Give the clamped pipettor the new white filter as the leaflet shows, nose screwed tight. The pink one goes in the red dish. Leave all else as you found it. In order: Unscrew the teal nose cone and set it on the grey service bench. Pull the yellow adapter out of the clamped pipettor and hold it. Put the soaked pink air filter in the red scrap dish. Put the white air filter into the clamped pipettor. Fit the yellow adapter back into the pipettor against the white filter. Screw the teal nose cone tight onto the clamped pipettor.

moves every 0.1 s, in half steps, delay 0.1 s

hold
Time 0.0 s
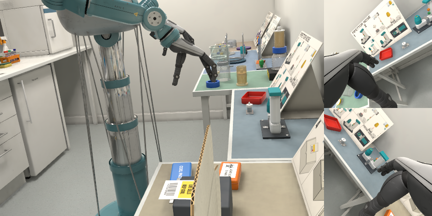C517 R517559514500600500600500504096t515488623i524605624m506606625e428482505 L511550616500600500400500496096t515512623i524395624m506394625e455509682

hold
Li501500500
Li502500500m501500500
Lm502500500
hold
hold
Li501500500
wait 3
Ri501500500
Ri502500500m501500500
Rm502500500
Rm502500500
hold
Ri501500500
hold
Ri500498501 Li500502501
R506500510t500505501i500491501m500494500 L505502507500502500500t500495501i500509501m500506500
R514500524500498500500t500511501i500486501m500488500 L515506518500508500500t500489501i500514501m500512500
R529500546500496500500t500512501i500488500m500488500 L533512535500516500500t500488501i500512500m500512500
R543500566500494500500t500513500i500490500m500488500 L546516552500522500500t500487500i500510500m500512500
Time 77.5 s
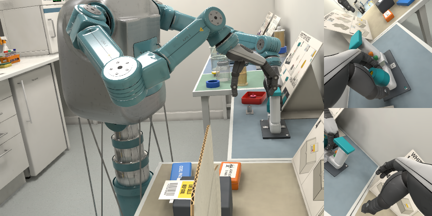C517 R554565482500600500599500484080t515499625i524594626m507594626e472541449 L585596537500600502495498600045t514483624i524423625m506423625e558539624

L498498499497408501500m500501500
L498500499497404501500i500501500
L501500498498398499500i500501500
L502498497498392499500
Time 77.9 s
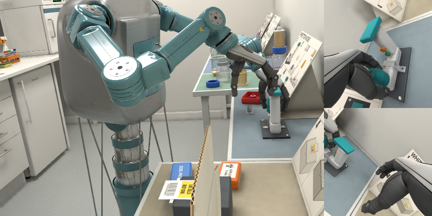C517 R554565482500600500599500484080t515499625i524594626m507594626e472541449 L584596537500600501435499576046t515483624i524423625m506423625e556543628

L503498499501386498500
L503500499501382498500
L501500498501380498500t500495500i500505500m500505500
L498500499502382501500e467506384
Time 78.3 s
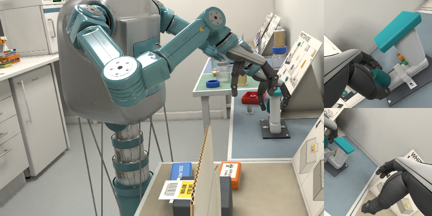C517 R554565482500600500599500484080t515499625i524594626m507594626e472541449 L585595536500600499400500505045t515483624i524423625m506423625e551551614

L497500501502404501500t500495500i500505500m500505500
L497500501503448499500t500496500i500505500m500505500
Lt500501500i500505500m500505500
Li500502500m501500500
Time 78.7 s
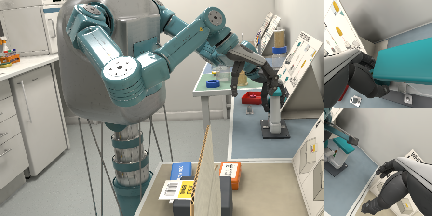C517 R554565482500600500599500484080t515499625i524594626m507594626e472541449 L585595536500600500412500452034t515479625i524430626m506430625e546552596

L500502500500500500500t501493499i499502499m500502499
Lt501484497i499506498m500505498
L500500500500504500500t502477494i499510497m499510496
L500500500500540500500t503468489i498516495m499515494
L502500501500582500500t503466488i498517495m500516494e528500580
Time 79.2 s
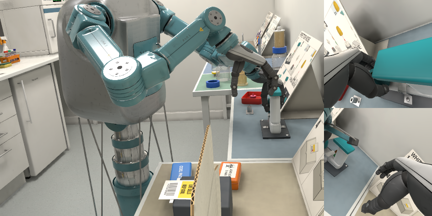C517 R554565482500600500599500484080t515499625i524594626m507594626e472541449 L585595536500600500412500453031t515477624i524431625m506431625e546552596

L502500501500608500500t503466488i498518495m500517494
L502500501500614500500t503466487m500516494
L500500500501614503500e527474598
L499500502501614503500
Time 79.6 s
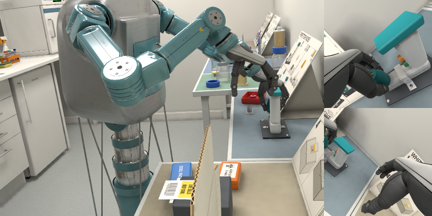C517 R554565482500600500599500484080t515499625i524594626m507594626e472541449 L585596536500600500402500518030t515477624i524432625m506432625e551551614

L499502502499614502500
L499502502499612502500e522452545
L499502502499602502500
L501502503499592502500
